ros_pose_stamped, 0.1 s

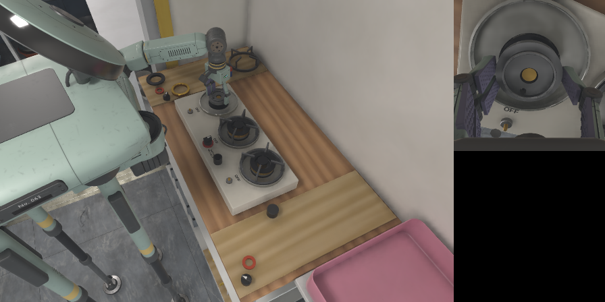R 614 207 904, 0 0 -100, 18 -98 0, 76. Base. Camera 112 -599 1763, 34 51 -79, 83 -56 -1
pose: {position: {x: 0.6143, y: 0.2074, z: 0.9043}, orientation: {x: -0.996, y: -0.092, z: -0.002, w: 0.001}}
gripper: {position: 0.0763}
base: {forward: 0.0000, left: 0.0000, turn_left: 0.000}

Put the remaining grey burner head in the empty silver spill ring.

pose: {position: {x: 0.6136, y: 0.2073, z: 0.9002}, orientation: {x: -0.996, y: -0.092, z: -0.002, w: 0.001}}
gripper: {position: 0.0669}
base: {forward: -0.0002, left: 0.0000, turn_left: 0.000}
